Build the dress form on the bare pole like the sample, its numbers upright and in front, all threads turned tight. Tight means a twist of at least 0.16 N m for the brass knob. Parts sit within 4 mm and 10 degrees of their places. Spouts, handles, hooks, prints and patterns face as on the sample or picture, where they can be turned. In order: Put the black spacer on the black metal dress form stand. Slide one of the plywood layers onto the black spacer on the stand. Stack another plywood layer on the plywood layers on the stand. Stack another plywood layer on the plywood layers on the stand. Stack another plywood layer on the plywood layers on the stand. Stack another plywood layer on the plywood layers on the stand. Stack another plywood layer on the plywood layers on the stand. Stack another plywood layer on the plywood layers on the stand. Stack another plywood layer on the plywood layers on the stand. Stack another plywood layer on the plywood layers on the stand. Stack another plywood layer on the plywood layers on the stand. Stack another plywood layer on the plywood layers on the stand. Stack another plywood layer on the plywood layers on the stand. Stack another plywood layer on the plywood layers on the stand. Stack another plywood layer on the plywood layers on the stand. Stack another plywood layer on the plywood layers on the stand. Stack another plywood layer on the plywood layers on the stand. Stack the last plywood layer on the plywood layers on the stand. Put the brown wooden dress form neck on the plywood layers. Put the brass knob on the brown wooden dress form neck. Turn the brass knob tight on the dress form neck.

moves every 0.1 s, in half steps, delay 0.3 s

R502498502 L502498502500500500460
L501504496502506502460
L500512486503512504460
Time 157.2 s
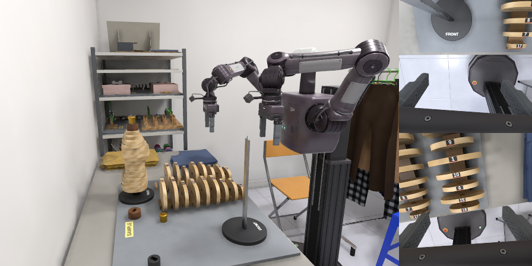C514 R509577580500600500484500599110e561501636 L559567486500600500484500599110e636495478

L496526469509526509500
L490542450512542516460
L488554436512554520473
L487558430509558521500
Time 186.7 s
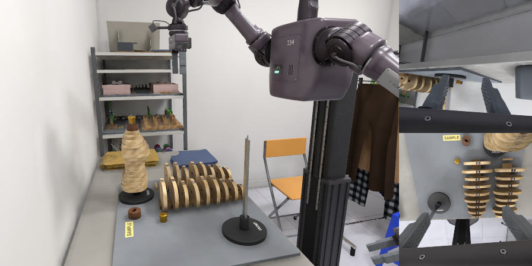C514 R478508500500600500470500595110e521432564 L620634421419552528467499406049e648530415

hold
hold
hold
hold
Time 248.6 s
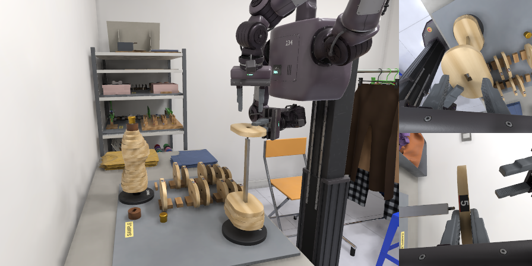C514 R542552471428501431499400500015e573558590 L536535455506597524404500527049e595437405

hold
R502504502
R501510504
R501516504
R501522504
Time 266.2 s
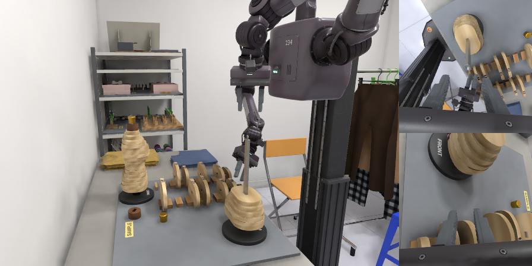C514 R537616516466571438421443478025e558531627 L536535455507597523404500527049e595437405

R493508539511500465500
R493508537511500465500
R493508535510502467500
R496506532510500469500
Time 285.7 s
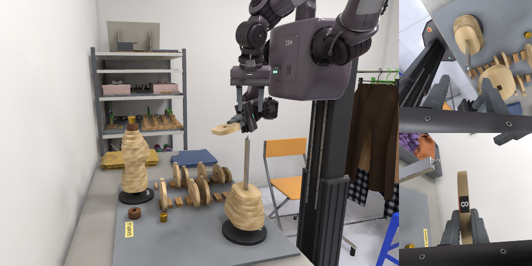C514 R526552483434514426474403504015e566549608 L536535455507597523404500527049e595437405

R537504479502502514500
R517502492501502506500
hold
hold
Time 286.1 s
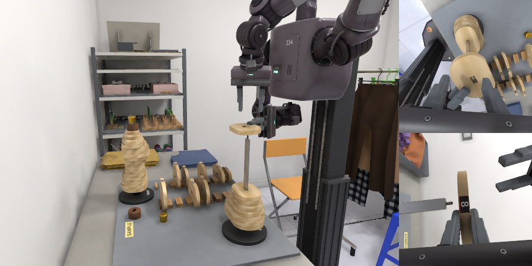C514 R540552472428502430497400500015e578557593 L536535455506597524404500527049e595437405

hold
hold
hold
hold
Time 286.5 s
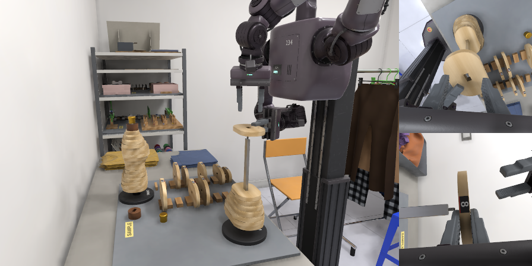C514 R542552471427501431499400500015e580557591 L536535455507597524404500527049e595437405

R499500504
hold
R501498504
hold
hold
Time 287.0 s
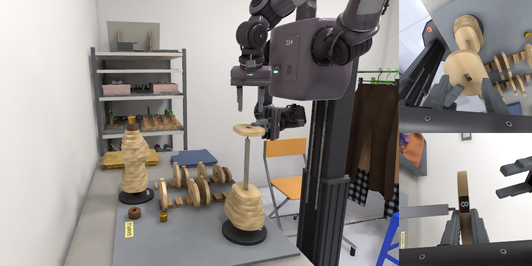C514 R542552471428501431499400500015e580557591 L536535455506597524404500527049e595437405

R502504502
R502512502
R501518504
R499522504
R499528504
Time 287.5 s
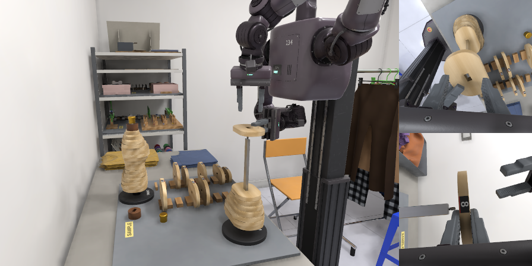C514 R542553471428501431499400500015e580557591 L536535455507597524404500527049e595437405

R502534502
R504556503
R502578502
R502594502e498506488
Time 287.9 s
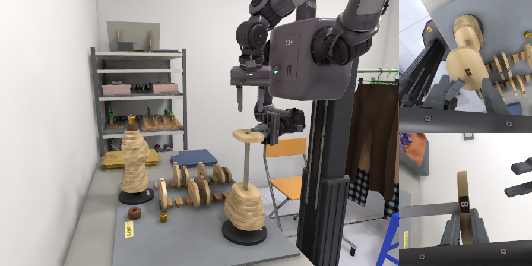C514 R541558471427501431499400500015e580557592 L536535455507597524404500527049e595437405

R502602502
R502606502
R502602502
R501580504
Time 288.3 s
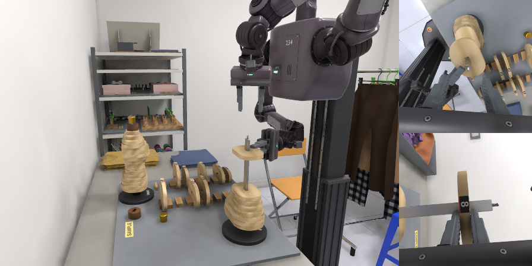C514 R542574471428500431499400500015e580558590 L536535455507597524404500527049e595437405

R501552504500500500510
R502524502
hold
hold
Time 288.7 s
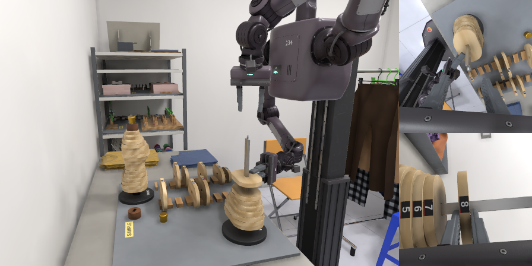C514 R542596471428500431500400500015e583559584 L536535455507597524404500527049e595437405

hold
hold
hold
hold
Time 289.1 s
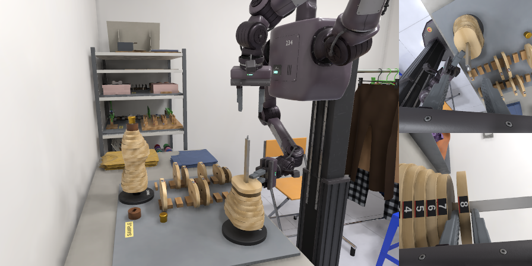C514 R542599471428500431500400500024e584559582 L536535455507597524404500527049e595437405

R512498514500498500500
R523498525500496500500
R533500541500494498500
R533500555501492494500
R503504565504494484500
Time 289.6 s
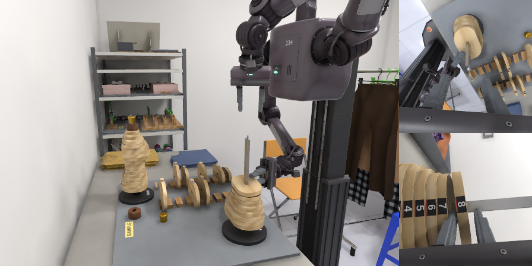C514 R543599472428500431500400500025e584559583 L536535455507597524404500527049e595437405

R470510571507498475500
R450514574508498469500
R444514575508498467500
R443512577510500467500e444450575
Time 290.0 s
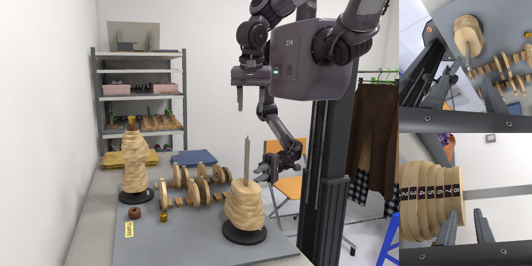C514 R547600483432506427493400498025e582556596 L536535455506597524404500527049e595437405

R443512577511500465500
R441512577511500465500
R441512577510500467500
R440514575510500467500
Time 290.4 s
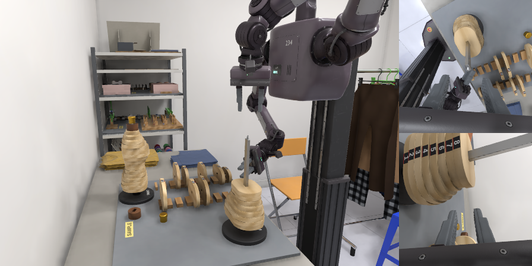C514 R535603499436528428469405491025e572546613 L536535455507597524404500527049e595437405

R438514574511500465500
R436514574511500465500
R436514574511500465500
R438512572511500465500
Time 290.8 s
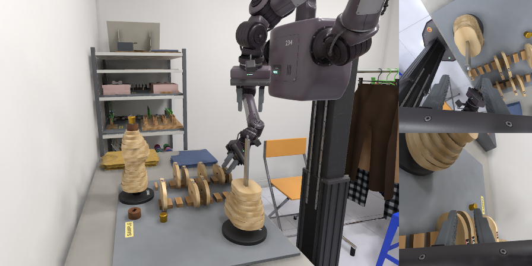C514 R522606516447549431445418484025e560531627 L536535455506597524404500527049e595437405

R440512573511500465500
R442512573511500465500
R444512573513500465500
R446512574513502465500
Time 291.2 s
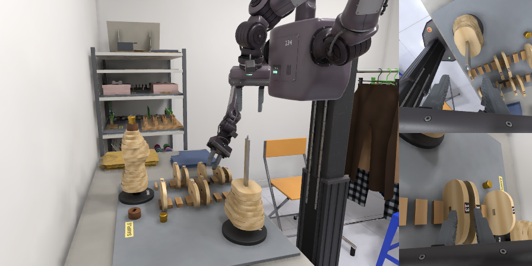C514 R507609533462567436426437478025e550514634 L536535455507597523404500527049e595437405

R448510572511502465500
R450510570511502463500
R452508570513502465500
R455506567512502467500
